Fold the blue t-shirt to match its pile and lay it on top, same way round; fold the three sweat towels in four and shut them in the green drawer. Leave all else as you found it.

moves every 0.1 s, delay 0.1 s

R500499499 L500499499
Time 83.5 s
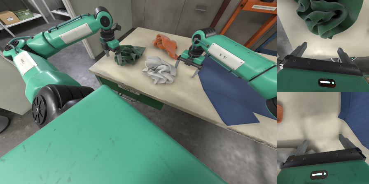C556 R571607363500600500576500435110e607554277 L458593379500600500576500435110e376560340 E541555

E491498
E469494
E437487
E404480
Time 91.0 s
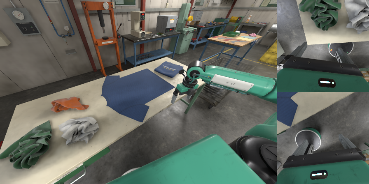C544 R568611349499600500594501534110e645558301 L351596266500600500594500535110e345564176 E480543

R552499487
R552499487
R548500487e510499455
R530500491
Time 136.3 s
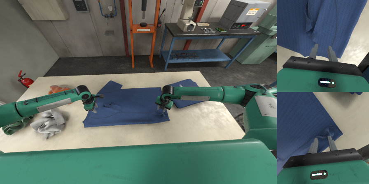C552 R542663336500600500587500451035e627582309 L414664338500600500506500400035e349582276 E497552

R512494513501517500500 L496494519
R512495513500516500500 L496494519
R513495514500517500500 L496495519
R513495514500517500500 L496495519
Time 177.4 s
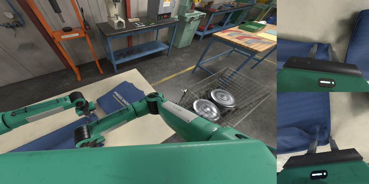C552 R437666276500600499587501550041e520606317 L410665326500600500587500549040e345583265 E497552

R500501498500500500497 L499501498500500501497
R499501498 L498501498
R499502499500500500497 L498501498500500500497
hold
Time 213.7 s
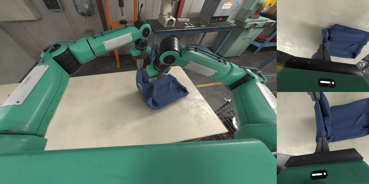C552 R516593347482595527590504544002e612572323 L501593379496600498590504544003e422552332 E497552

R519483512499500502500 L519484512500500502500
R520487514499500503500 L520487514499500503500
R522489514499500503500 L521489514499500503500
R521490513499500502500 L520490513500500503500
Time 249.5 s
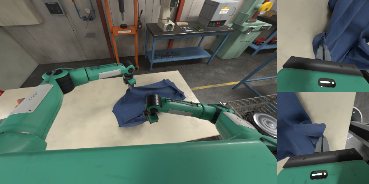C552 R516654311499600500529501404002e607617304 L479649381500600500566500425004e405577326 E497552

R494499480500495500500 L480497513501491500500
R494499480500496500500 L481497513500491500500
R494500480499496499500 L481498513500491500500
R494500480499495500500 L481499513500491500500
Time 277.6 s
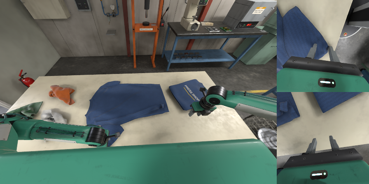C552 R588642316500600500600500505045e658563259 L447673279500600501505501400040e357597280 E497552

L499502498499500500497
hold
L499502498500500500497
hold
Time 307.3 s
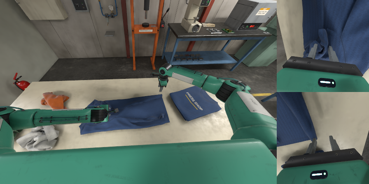C552 R545659385500600500494500600045e611587320 L440666334498585552504552415040e356590283 E497552

R501497498500501500500 L500497497
R504493493500506500500 L500492492498500500500
R507489487500511500500 L501486488496500500500
R509487484500513500500 L501483486496500500500
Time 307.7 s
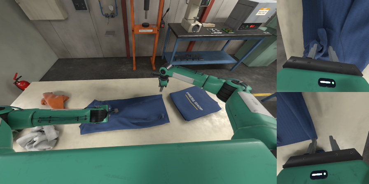C552 R546658384500600500498500600045e612587319 L440665333498586551505551414040e356588283 E497552

R510487484500513500500e514493493 L500483486495500500500
R511488481500514500500 L495485487495498499500
R513488478500515500500 L487486488494496499500
R516490471500516500500 L474487489493493498500
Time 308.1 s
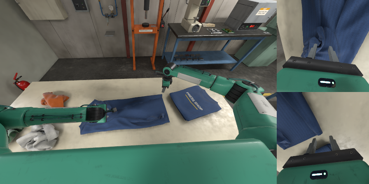C552 R551653377500600500519500598045e619584315 L439658327498590544506544411040e353584282 E497552

R518491466500517500500 L464488491493490497500
R519492463499517500500 L459489491493488497500
R520492463499518501500 L458488492493488498500
R520492464500518501500 L459489492492489498500
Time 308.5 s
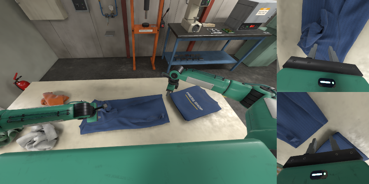C552 R558649364500600500543500590045e631582306 L425653323496594534520534408040e344576269 E497552

R521492463500517500500 L459489492492488497500
R521492463499517500500e522488473 L460489491493488497500
R520492463499517500500 L460489491493488498500
R520492464500518500500 L459489491492488498500
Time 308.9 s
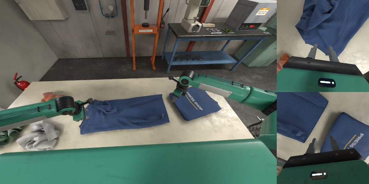C552 R567645348500600500566500575045e642579293 L407648319495597522538522410040e338567254 E497552

R520492464500518500500 L459488491492489497500
R520492463499517500500 L459488492493489497500
R520492463499517500500 L460489491493488498500
R520492464500517500500 L460489491493488498500
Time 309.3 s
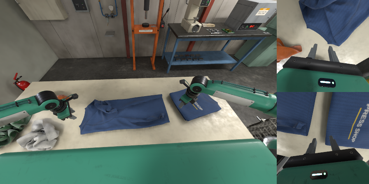C552 R576642332500600500584500554045e651573278 L389643316497599510554510416040e336560240 E497552

R519493466500516500500 L463489492493489497500
R512495479499510500500 L477492495
R504498493 L493497498499498500500
hold
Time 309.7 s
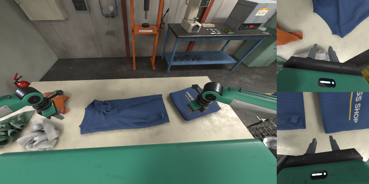C552 R584639319500600500594500535045e657566265 L374639313501600501566500425040e335557233 E497552

R500500501500500500500
hold
hold
hold
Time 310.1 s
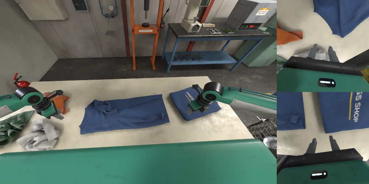C552 R584639319500600500594500534045e657566264 L374639313500600500566500425040e335557232 E497552

R501500499
R501500498 L501500499
hold
hold
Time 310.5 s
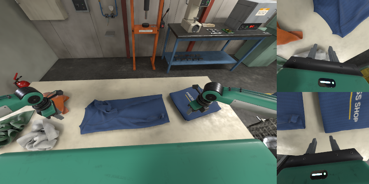C552 R584639319500600500594500534045e657566264 L374639313500600500566500425040e335557232 E497552

hold
L516502508500505500505
L533505517500510500500
L539507521500511500500e503512542
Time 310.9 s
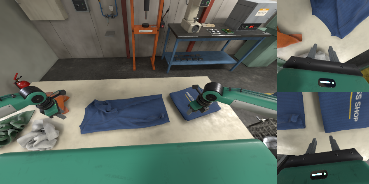C552 R584639319500600500594500534045e657566265 L379640316500600500562500422045e336558235 E497552

L538507521500511500500e506509544
L538506520500511500500e508511543
L538506519500511500500e510513542
L538506520500511500500e513514543
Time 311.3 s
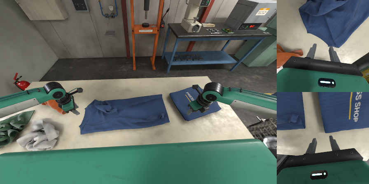C552 R584639319500600500594500534045e657566264 L396643325500600500548500412045e338563253 E497552

L538507520500511500500e516512544
L538508520500511499500
L537508521501512499500
L536509521501514500500
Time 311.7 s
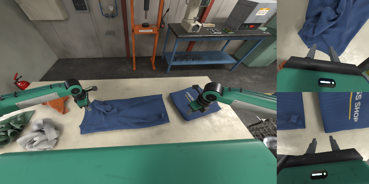C552 R584639319500600500594500534045e657566264 L412647334500600500532500405045e344569272 E497552

R500499499 L534510522500514500500
L535511522500515500500
L533511520501514500500e525509533
L519506512501508499500e516503520
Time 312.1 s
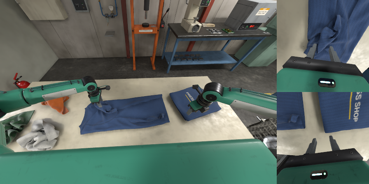C552 R584639319500600500594500534045e657566264 L428652345499600500510500400045e354574289 E497552

L506501503e505501506
hold
L499499498500500500500
hold
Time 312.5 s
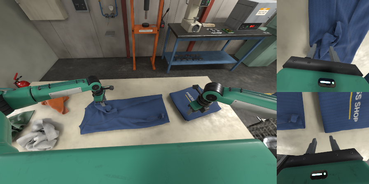C552 R584639319500600500594500534045e657566264 L431653347500600500505500400045e358575294 E497552

hold
L500505499
L501510498
L502513497
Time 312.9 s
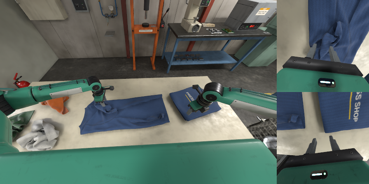C552 R584639319500600500594500534045e657566264 L431655347500600500505500400045e358576294 E497552

L502513497
L501513498
L502512498
L502512498
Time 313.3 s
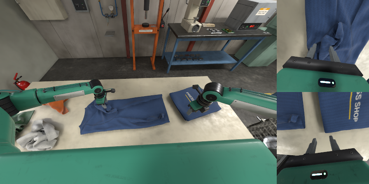C552 R584639319500600500594500534045e657566264 L432661346500600500506500400045e359579294 E497552

L502513497
L502513497
L502511498
L501507499
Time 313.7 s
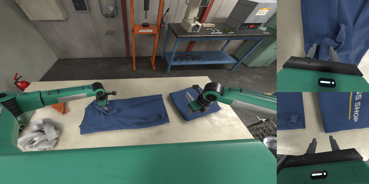C552 R584639319500600500594500534045e657566264 L433666345500600500505500400045e361582295 E497552

L500502499
hold
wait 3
L499499500
hold
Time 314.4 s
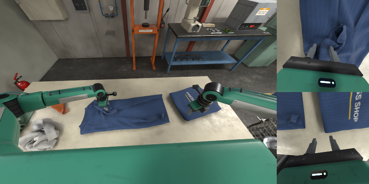C552 R584639319500600500594500534045e657566264 L434668345500600500505500400045e361583295 E497552

hold
hold
L499499498500500500497
L499499498500500500496
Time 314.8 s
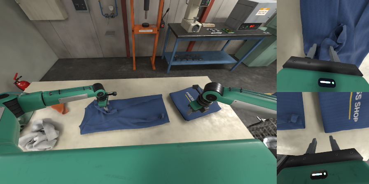C552 R584639319500600500594500534045e657566264 L433668346500600500505500400043e361583295 E497552

L500499498500500500497
L500500498
L500500498500500500497
L500499498
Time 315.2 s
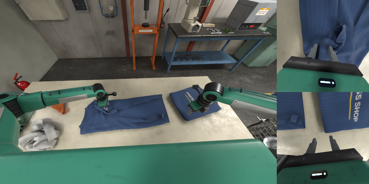C552 R584639319500600500594500534045e657566264 L433668345500600500505500400036e361583295 E497552

L500499497501500500497
hold
L499499498500500500497
L499499498
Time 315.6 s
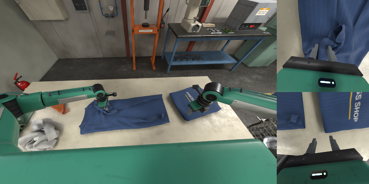C552 R584639319500600500594500534045e657566264 L434668344500600500505500400030e361583294 E497552

L499500498500500500497
L500500498
L500499498500500500497
L500499498
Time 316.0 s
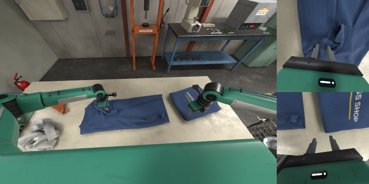C552 R584639319500600500594500534045e657566264 L434668344500600500505500400024e361583294 E497552

L499499498500500500497
L499499498
L500499498500500500497
L500499497
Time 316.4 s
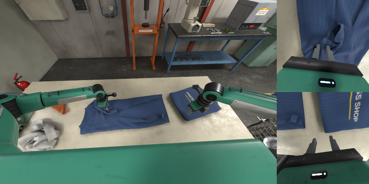C552 R584639319500600500594500534045e657566264 L433668343500600500505500400018e361583294 E497552

L500500497500500500497
hold
L500499498500500499497
hold
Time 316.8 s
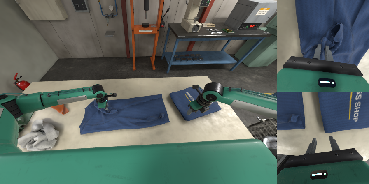C552 R584639319500600500594500534045e657566264 L434668343500600500505500400012e360583294 E497552

L500499498500500500497
L500500498
L500500498501500500497
L500499498
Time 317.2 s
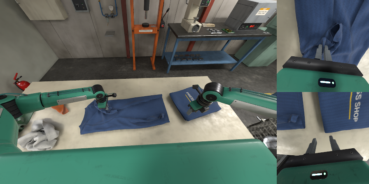C552 R584639319500600500594500534045e657566264 L434668342500600500505500400004e360583294 E497552

L499499498500500500500
hold
hold
hold
L500499499500500500497
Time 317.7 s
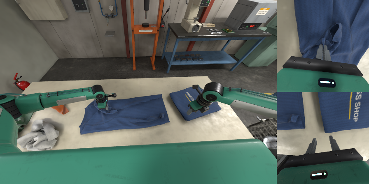C552 R584639319500600500594500534045e657566264 L434668342500600500505500400004e360583293 E497552

hold
hold
L500500499500500500504
hold
L499499499
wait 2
L499490497503500500500
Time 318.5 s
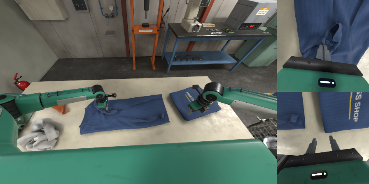C552 R584639319500600500594500534045e657566264 L434668342500600500505500400004e360583293 E497552

L498481495505500500500e492489495
L497478494506500500500
L498479494505500500500
L498482491506500500500
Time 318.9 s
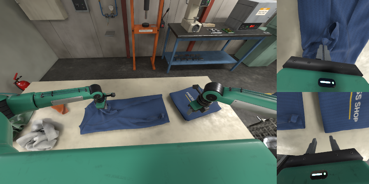C552 R584639319500600500594500534045e657566264 L433661340500600506505506400004e357579291 E497552

L497487487508500501500
L496490483509500501500
L496492481509500500500
L496493480509500500500
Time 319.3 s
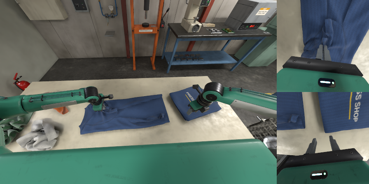C552 R584639319500600500594500534045e657566264 L432655335499598517505517402004e352577285 E497552

L497495481509500501500
L497501482508500501500
L497508483506500500500
L497511483505500500500
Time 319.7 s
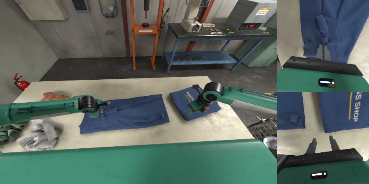C552 R584639319500600500594500534045e657566264 L430654327498595530505530405004e348577278 E497552

L496512483504500500500
L496513483504500500500
L497513484504500500500
L498507490503500500500
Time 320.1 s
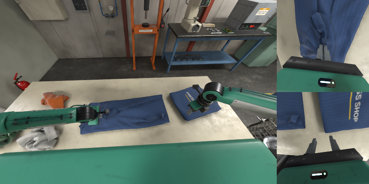C552 R584639319500600500594500534045e657566264 L429659320498593537505537407004e346580272 E497552

hold
hold
hold
hold
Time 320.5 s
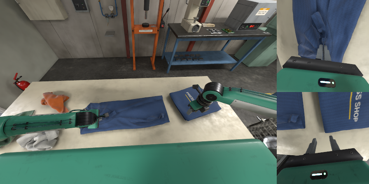C552 R584639319500600500594500534045e657566264 L429661318498592539505539408004e346581270 E497552

hold
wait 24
L501503498502500500500
L502507497504500500500e502504502
L501508497505500501500
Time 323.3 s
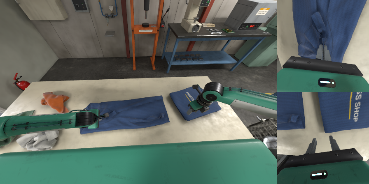C552 R584639319500600500594500534045e657566264 L429662318498592540505540408004e346582270 E497552

L501507498505500501500
L502508497504500500500
L502507497504500500500
L501503498503500500500
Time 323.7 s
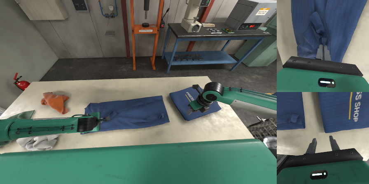C552 R584639319500600500594500534045e657566264 L430666317497589546505546411004e347585270 E497552

hold
hold
hold
L500499499500500500537
hold
